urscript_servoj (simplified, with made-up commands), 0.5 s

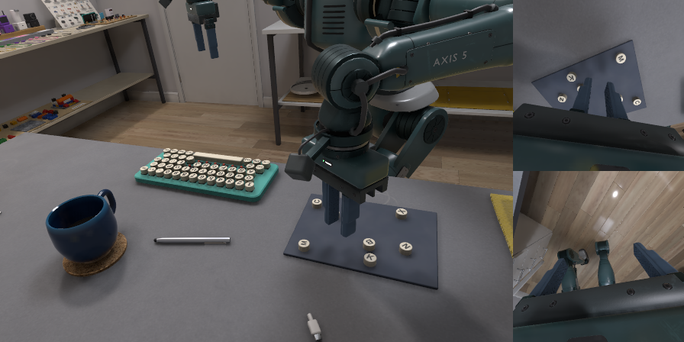R joints 108 46 -88 116 -72 98 -109, 382 -166 186, 0 0 -100, 0 -100 0, 110. L joints 106 81 -111 95 92 -85 21, 411 480 55, 0 -1 -100, 13 -99 1, 23. Torso joints 251. Base. Camera 647 794 385, -30 -80 -52, -91 41 -10
right: servoj([1.8777, 0.8110, -1.5282, 2.0207, -1.2623, 1.7133, -1.9036])
right: rq_move(0)
left: servoj([1.8573, 1.4163, -1.9362, 1.6643, 1.6119, -1.4837, 0.3644])
left: rq_move(202)
set_torso([0.251])
set_base([0.000, 0.000, 0.0000])

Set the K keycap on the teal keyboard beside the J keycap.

left: servoj([1.8214, 1.4883, -1.9295, 1.5922, 1.5901, -1.4594, 0.3191])
set_base([0.000, 0.000, 0.0004])
